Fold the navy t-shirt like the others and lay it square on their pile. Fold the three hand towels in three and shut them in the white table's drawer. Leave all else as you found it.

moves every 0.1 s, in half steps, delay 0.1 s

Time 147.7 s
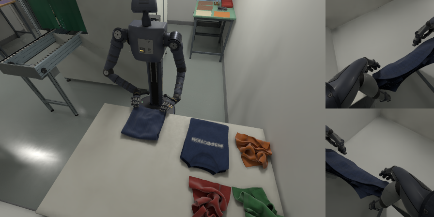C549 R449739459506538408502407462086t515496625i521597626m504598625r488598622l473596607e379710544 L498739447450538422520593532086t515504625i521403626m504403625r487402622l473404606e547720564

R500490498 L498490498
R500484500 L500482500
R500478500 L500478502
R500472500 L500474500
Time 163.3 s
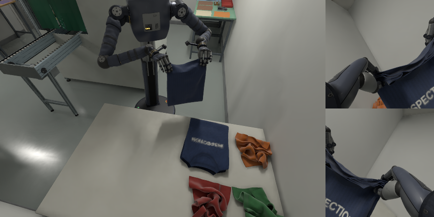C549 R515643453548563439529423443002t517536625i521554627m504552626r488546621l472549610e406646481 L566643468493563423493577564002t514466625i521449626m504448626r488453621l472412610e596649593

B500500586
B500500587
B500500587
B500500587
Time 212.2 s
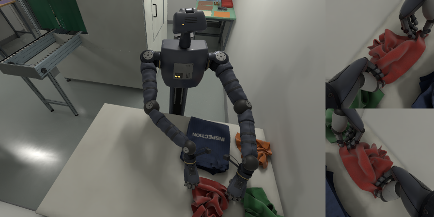C549 R537733314501600494510494401010t515532625i521557626m504557626r487554622l473555609e482673401 L583733300500600500556500583005t515465625i521445626m504446626r488448622l472445609e613670395

Rt500510497i500493498m500498499r500495500 Lt499496499i500506499m500503499l501505500
Rt501523492i499486495m500494497r500496500l500497500 Lt500494499m500503499
Rt503534485i498479492m501491495r500497500 Lt501480494i499509497m501506497
Rt503537482i498478490m501489495 Lt503468487i498515493m501510495
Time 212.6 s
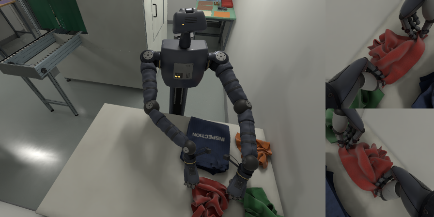C549 R537732314501600494510494401005t516535625i522555626m504556626r487548622l472550609e482673401 L583733300500600500556500583002t516465626i521448626m504449627r488453622l473451609e613670395

Lt504460480i498520490m501512493
Li498521490m501511494
Ri499478490 L500506498
hold
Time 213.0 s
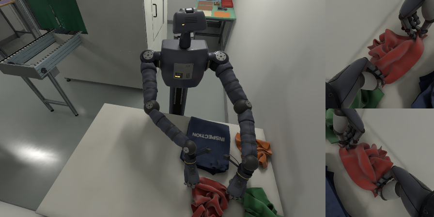C549 R538732314501600494510494401003t516537625i520554626m504555625r487547622l472549609e482673401 L583733301500600500556500583000t515462625i520447626m504451625r488453622l473451609e613670395

hold
hold
R500508502 L500502500
R500502502e494492497 L500494500
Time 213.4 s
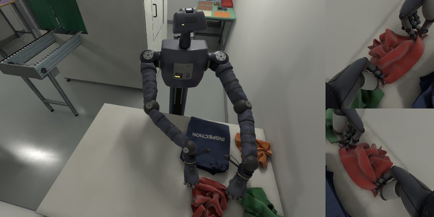C549 R537732314501600494510494401003t517537625i522554626m504556626r487547622l472549609e482673401 L583733300500600500556500583000t516462625i522448626m507450626r488453622l473451609e613670395

R500494502e491486495 L500488498
R498486502e491484493 L498480498
R498476500 L498472500
R498468498 L500468498
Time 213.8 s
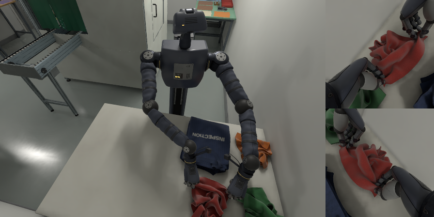C549 R537730314501600495510495401003t517537625i522554627m504556626r487547622l472549609e480671400 L583730300500600500556500583000t516462625i522448626m507450626r488453622l473451609e614669395

R501462496 L501462496
R499456492 L497458492
R497452492 L497452492
R497452492 L497452490
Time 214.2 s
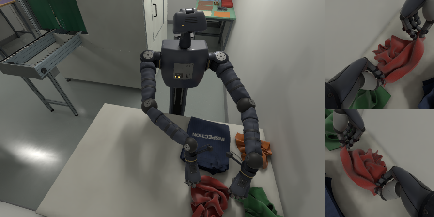C549 R537722313501600495510495401003t517537625i522554627m504556626r487547622l472549609e479667399 L582722299500600500556500583000t516462625i522448626m507450626r488453622l473451609e616666394

R497468494 L497468494
R498488498 L498488498
R500500500
hold
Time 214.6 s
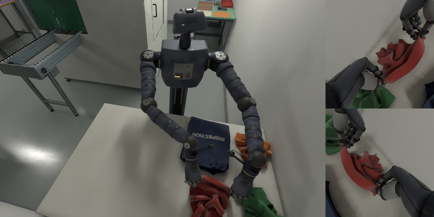C549 R537717312501600495510495401003t517537625i522554627m504556626r487547622l472549609e479664398 L582716298500600500556500583000t516462625i522448626m507450626r488453622l473451609e615662393

hold
hold
hold
hold
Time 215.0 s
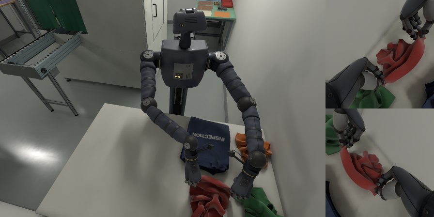C549 R537717312501600495510495401003t517537625i522554627m504556626r487547622l472549609e479664398 L582716298500600500556500583000t516462625i522448626m507450626r488453622l473451609e615662393

R497472495496502501500 L499472496494502501500
R491444493491502505500 L497444492490502503500
R489430490489502505500e481466493 L495428491485502504500
R491432493489502505500e485464492 L495430493485502504500
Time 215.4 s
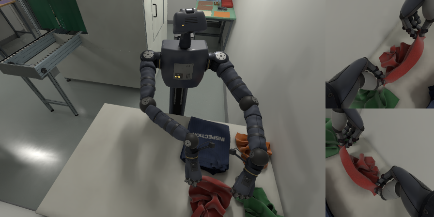C549 R536711311499600492509492401003t517537625i522554627m504556626r487547622l472549609e477662397 L582711297499600496557504582000t516462625i522448626m507450626r488453622l473451609e618661394

R491432493489502505500 L495430491485502504500
R489432492489502505500 L497432492487502504500e520476503
R489432492492502503500 L495432493487504504500e520474505
R491428495492502503500 L494430497487502504500
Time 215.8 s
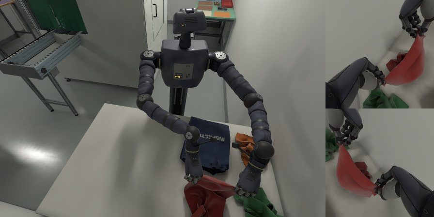C549 R533695308496599483508484402003t517537625i522555627m504556626r487547622l472549609e474655396 L581694294496599485558515580000t516462625i522448626m507450626r488453622l473451609e623657395

R490428499489502505500 L494430499487502504500i497521490
R490430499487500504500 L496428499487500504500
R490430499488498502500 L496428501488498502500
R488430498490498503500 L494428501488498502500
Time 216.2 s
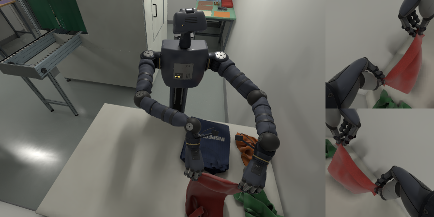C549 R531680307493597476508476403003t517538625i522555627m504556626r487547622l472549609e471649395 L579679294493597476558524578000t516462625i522447626m507450626r488453622l473451609e626653396

R488428498489500505500e488466500 L492428501489498505500
R490428499487498504500e486462500 L490428501489500505500
R490426499488498502500 L492428503490500503500
R488426500490498503500 L492428503488498502500
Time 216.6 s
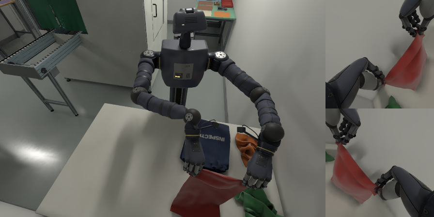C549 R529664307491594467510468406002t517538624i522555627m504556626r487547622l472549609e468642395 L578664293491594467557532576000t516462625i522447626m507450626r488453622l473451609e628648396

R488426500490500503500 L490426503488498502500
R488428500487500504500 L490424503487498504500e504470501
R490424503487498504500 L487426504489500505500
R490424503490498503500 L489426505488500502500
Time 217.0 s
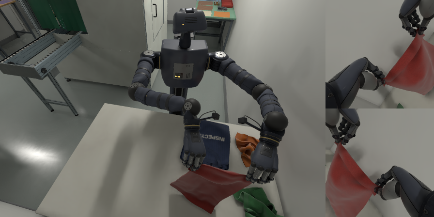C549 R526648306489591459511460409002t517538624i522555627m504556626r487547622l472549609e466636396 L576648293489591459555540574000t516462625i522447626m507450626r488453622l473451609e629643396

R487426504490498503500 L487426504488498502500
R488430502490500503500 L487428504490498503500
R492456503492500501500 L491456505
R498484502 L496484501498500502500
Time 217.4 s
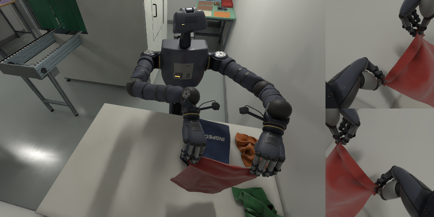C549 R524633307488587452512454412002t517538624i522555627m504556626r487547622l472549609e464629396 L573633294488587452554546571000t516462625i522447626m507450626r488453622l473451609e628637396

hold
hold
R502500500 L500500500
hold
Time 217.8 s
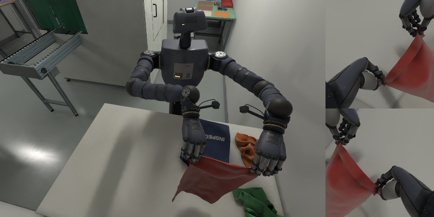C549 R524633306488587452513453413002t517538624i522555627m504556626r487547622l472549609e464629397 L573633294487587452553547571000t516462625i522447626m507450626r488453622l473451609e628637396

hold
R500498502 L498498502
hold
hold
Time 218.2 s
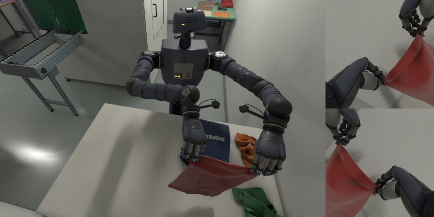C549 R524632307488587452513453413002t517538624i522555627m504556626r487547622l472549609e464628397 L573632294487587452553547570000t516462625i522447626m507450626r488453622l473451609e628637396

L500498502
hold
hold
hold
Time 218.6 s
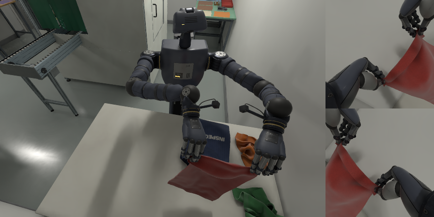C549 R524632307488587452513453413002t517538624i522555627m504556626r487547622l472549609e464628397 L573632294487587452553547570000t516462625i522447626m507450626r488453622l473451609e628637396

hold
hold
hold
hold
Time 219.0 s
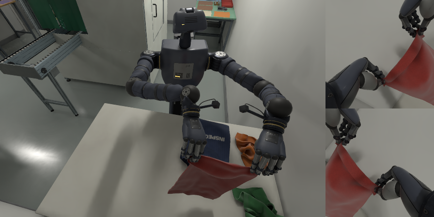C549 R524632307488587452513453413002t517538624i522555627m504556626r487547622l472549609e464628397 L573632294487587452553547570000t516462625i522447626m507450626r488453622l473451609e628637396

hold
hold
hold
hold
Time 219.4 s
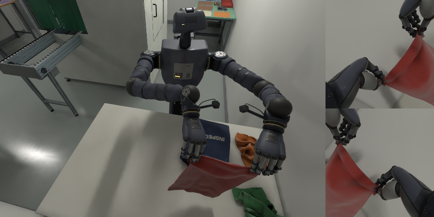C549 R524632307488587452513453413002t517538624i522555627m504556626r487547622l472549609e464628397 L573632294487587452553547570000t516462625i522447626m507450626r488453622l473451609e628637396

hold
hold
hold
hold
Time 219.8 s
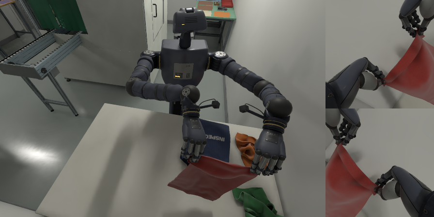C549 R524632307488587452513453413002t517538624i522555627m504556626r487547622l472549609e464628397 L573632294487587452553547570000t516462625i522447626m507450626r488453622l473451609e628637396

hold
hold
hold
hold
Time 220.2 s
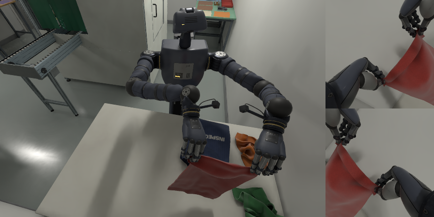C549 R524632307488587452513453413002t517538624i522555627m504556626r487547622l472549609e464628397 L573632294487587452553547570000t516462625i522447626m507450626r488453622l473451609e628637396

hold
hold
hold
hold
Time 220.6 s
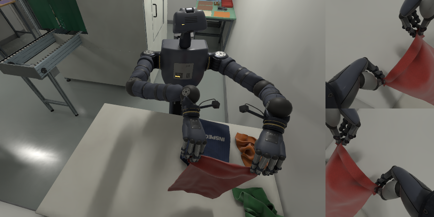C549 R524632307488587452513453413002t517538624i522555627m504556626r487547622l472549609e464628397 L573632294487587452553547570000t516462625i522447626m507450626r488453622l473451609e628637396

hold
hold
hold
hold
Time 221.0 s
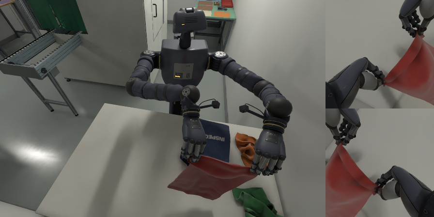C549 R524632307488587452513453413002t517538624i522555627m504556626r487547622l472549609e464628397 L573632294487587452553547570000t516462625i522447626m507450626r488453622l473451609e628637396

hold
hold
hold
Rm501488494
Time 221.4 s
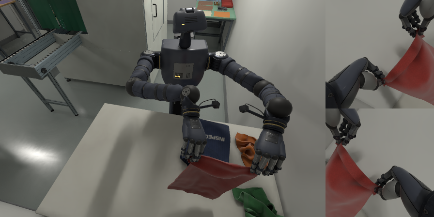C549 R524632307488587452513453413002t517538624i522555627m504556626r487547622l472549609e464628397 L573632294487587452553547570000t516462625i522447626m507450626r488453622l473451609e628637396

hold
B500500498
B500500489
B500500472
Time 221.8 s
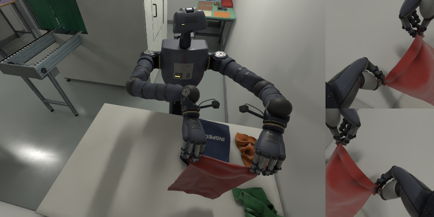C549 R523632307488587452512453413002t517538624i522555627m505556626r487547622l472549609e464628397 L572632294487587452553547570000t516462625i522447626m507450626r488453622l473451609e628637396

R494498501 L494500499 B500500455
R490500501500500500500 B500500442
R490500501 L490500501 B500500435
L494498502 B500500434
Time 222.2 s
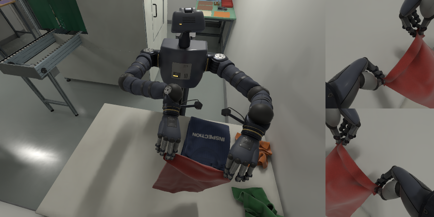C549 R498632310481587454500453412002t517538624i522555627m505556626r487547622l472549609e453628406 L544632291481587454563547562000t517462625i522447626m507450626r488453622l473451609e616637385

R500498502 B500500440
R504498502e500492502 L504498502 B500500452
Le504496502 B500500468
R506498499 L506498499
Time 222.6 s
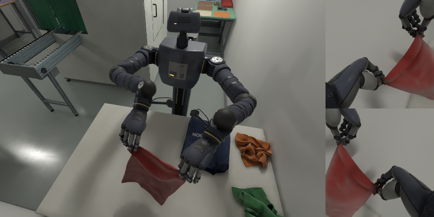C549 R468633319474587458486453413002t517538624i522555627m505556626r487547622l472549609e440628422 L511632292474587458572547551000t517462625i522447626m507450626r488453622l473451609e596637373

R508498499 L510498498
hold
hold
hold
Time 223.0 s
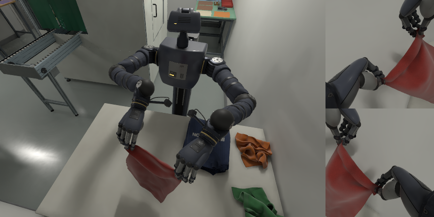C549 R468632319473587458485453413002t516538624i522555627m505556626r487547622l472549609e438627424 L510632292473587458572547550000t517462625i522447626m507450626r488453622l473451609e594636372

hold
hold
hold
hold
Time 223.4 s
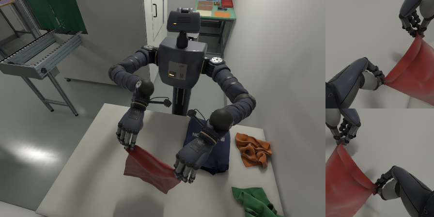C549 R467632320473587458485453413002t516538624i522555627m505556626r487547622l472549609e438627424 L510632292473587458573547550000t517462625i522447626m507450626r488453622l473451609e594636372

R500498500 L500498500
R498488500e500488500 L498488500e500488500
R500472502e500472500 L498470502e500472500
R500456502e500458500 L500456502e500458500
